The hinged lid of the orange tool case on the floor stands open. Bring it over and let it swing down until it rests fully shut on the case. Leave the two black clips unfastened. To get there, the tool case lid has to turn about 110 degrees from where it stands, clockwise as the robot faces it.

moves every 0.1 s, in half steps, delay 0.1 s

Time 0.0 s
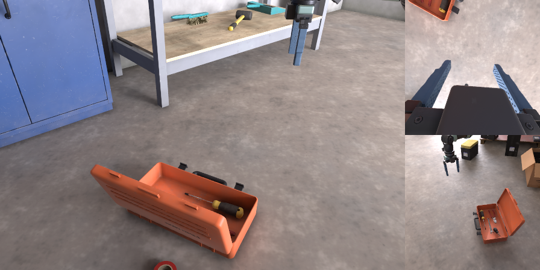C534 R564577459500600500509500600080e590517389

hold
R485496487499502502500
R461492468500506508500
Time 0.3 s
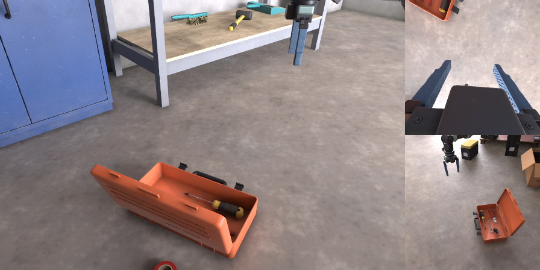C534 R563577459500600500509500600080e590517389

R439486450501508513500
R426482438500510515500
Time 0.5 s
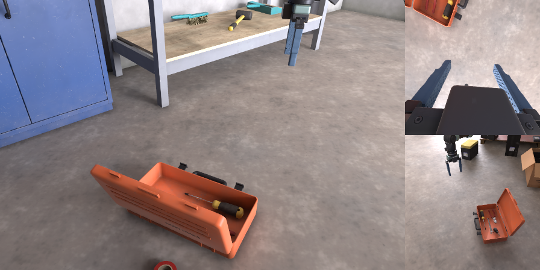C534 R558576454496600500512500599080e590516386

R415480433500510516500
R413482430500512516500e494468453
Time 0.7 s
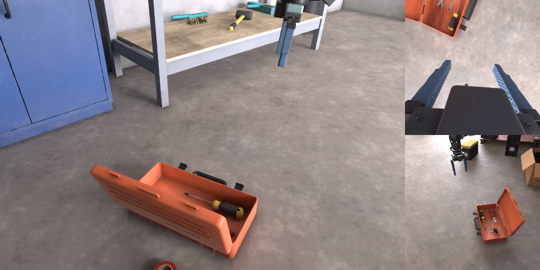C534 R549574447490600500516501599080e590514381

R415480431500512516500
R415480431500512516500
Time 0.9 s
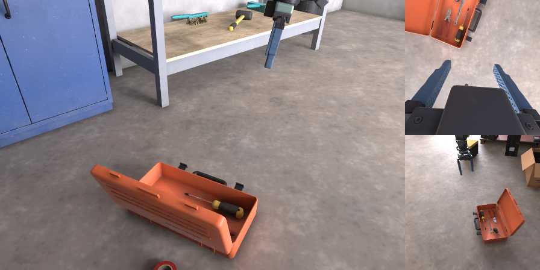C534 R539572439484599501520503598080e590511376

R415480431499510518500
R415480431499510518500
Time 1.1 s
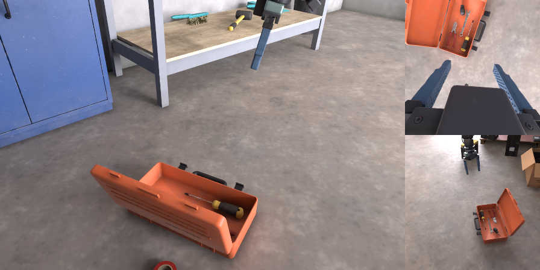C534 R530569431478597502524504597080e590508372

R413480430500512516500e500472471
R413478430500512516500e497470474
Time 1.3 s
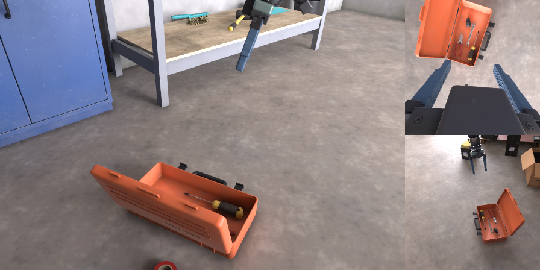C534 R521567424471596502528506596080e590506368

R415478431499510518500e498476479
R417478431499510518500
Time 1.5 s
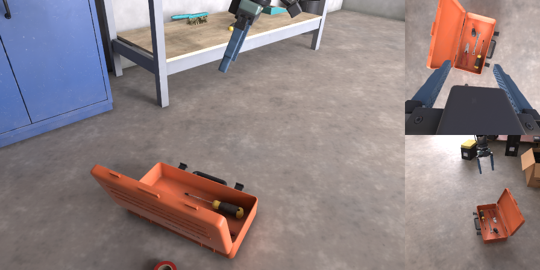C534 R511565416466594504532508594080e590502365

R417480433500512516500
R415480433500512516500
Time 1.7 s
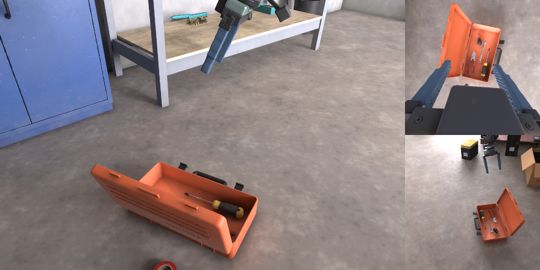C534 R502563408460591505535511593080e590500363

R415478433499512518500
R415478433499510518500
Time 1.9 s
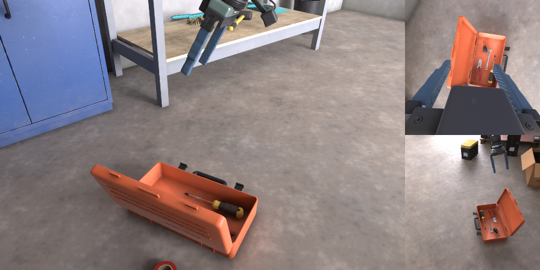C534 R492560401455589507539513591080e589498363

R417478433499510518500e479476509
R417478433499512518500
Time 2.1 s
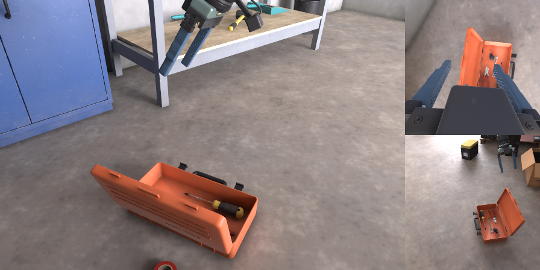C534 R483558393449586508541516590080e587496363

R423480439500510516500
R439486452501508513500
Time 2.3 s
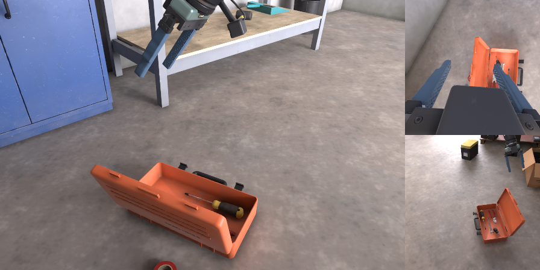C534 R474555385444582511544519588080e584493365

R462490471500506508500
R486496490499502504500
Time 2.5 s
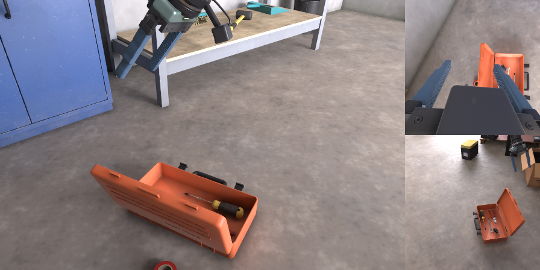C534 R468554380441580512546521586080e580491369

hold
hold
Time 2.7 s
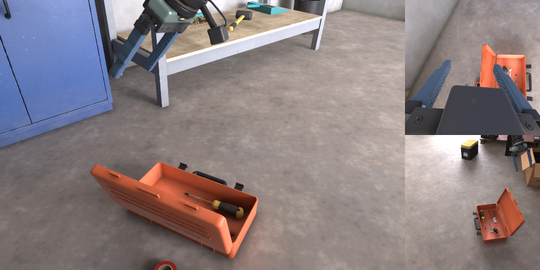C534 R467553380440579512546521586080e579490370

R500502500
hold
hold
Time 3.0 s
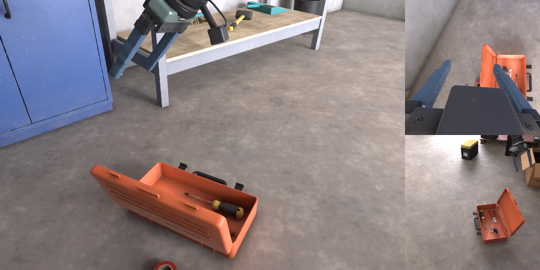C534 R467554380440579512546522586080e579490370

R499506502e501504498
R500514500e501512498
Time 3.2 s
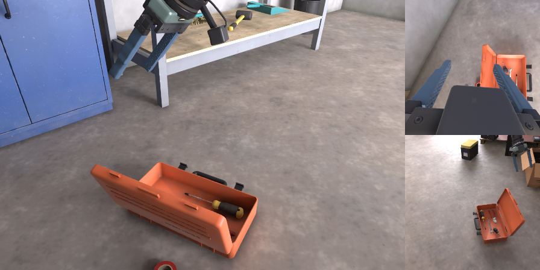C534 R467554380440579512546522586080e579490370

R500520500e501522498
R500528500e500530500
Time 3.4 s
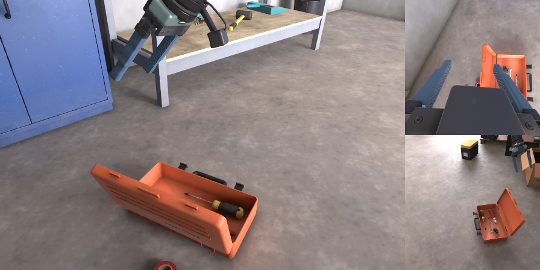C534 R467555380440579512546522586080e579492370

R500538500e500538500
R500546500e499544502
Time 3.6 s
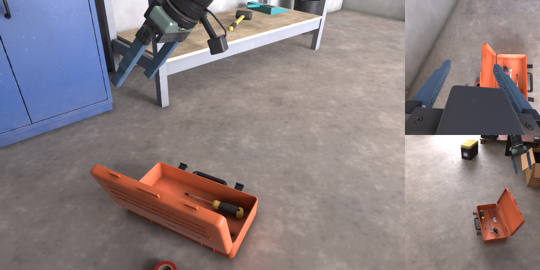C534 R467558380440579512546522586080e579495370

R500552500e499546504
R500552500e499546504
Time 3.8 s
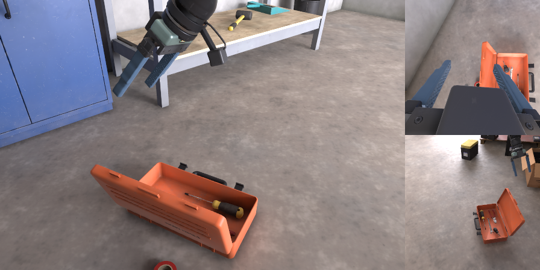C534 R467564380440579512546522586080e579500370

R500548500e499544502
R500544500e500544500
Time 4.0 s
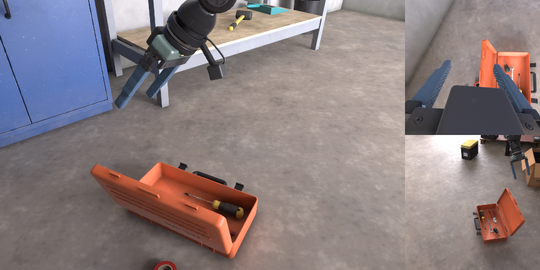C534 R467570380440579512546522586080e579505371

R500540500e500542500
R500540500e500542500
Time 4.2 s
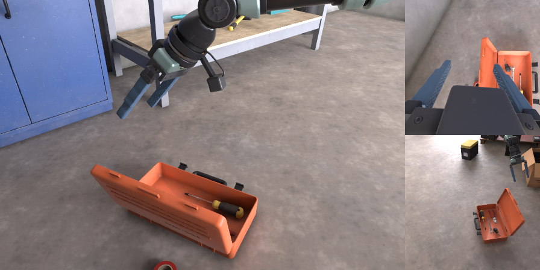C534 R467575380440579512546522586080e579510371

R500542500e500542500
R500542500e501542498
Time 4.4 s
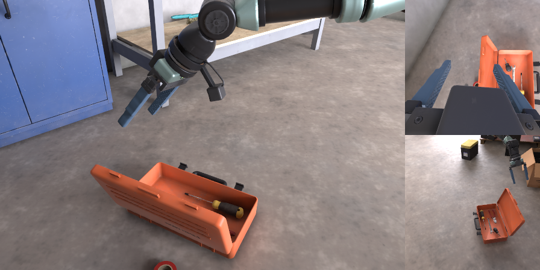C534 R467579380440579512546522586080e579515371

R500542500e501542498
R500542500e500544500
